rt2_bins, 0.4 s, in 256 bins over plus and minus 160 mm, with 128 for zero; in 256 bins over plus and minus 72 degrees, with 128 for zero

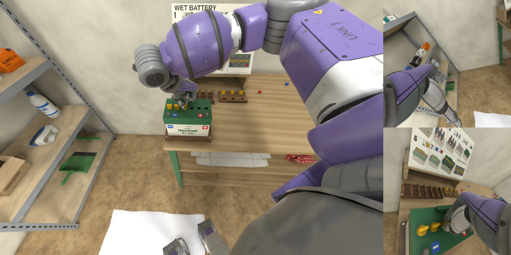R 464 -181 1020, 0 0 -100, 32 -95 0, 0, tips 11 37 124, 17 55 125, 7 45 63, -10 43 56. L 331 398 1095, 0 0 -100, -100 0 0, 96, tips 15 12 123, 21 -106 124, 4 -106 125, -13 -107 122. Base. Head -27 53. Camera 120 -34 1371, 53 -28 -80, -46 -89 0

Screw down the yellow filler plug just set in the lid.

0 129 128 129 127 127 78 255 129 128 128 127 128 129 128 128 128 128 128 128 128 128 128 128 128 128 0 128 128 128 128 128 128 128 128 128 128 128 128 128 128 128 128 128
